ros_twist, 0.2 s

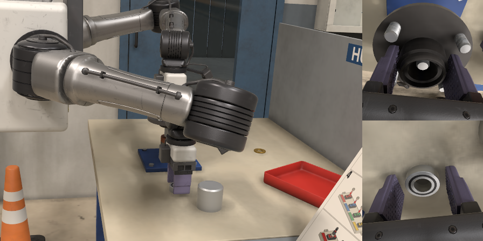R 341 -164 20, 0 0 -100, 0 -100 0, 56. L 355 26 149, -1 0 -100, 0 -100 0, 58. Base. Camera 89 -1163 471, 23 93 -28, 97 -23 6

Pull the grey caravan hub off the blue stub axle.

right_twist: {linear: {x: 0.000, y: 0.004, z: 0.128}, angular: {x: 0.00, y: 0.00, z: 0.00}}
right_gripper: {position: 0.056}
left_twist: {linear: {x: 0.002, y: 0.000, z: 0.151}, angular: {x: 0.00, y: 0.00, z: 0.00}}
left_gripper: {position: 0.048}
cmd_vel: {linear: {x: 0.000, y: 0.000}, angular: {z: 0.00}}
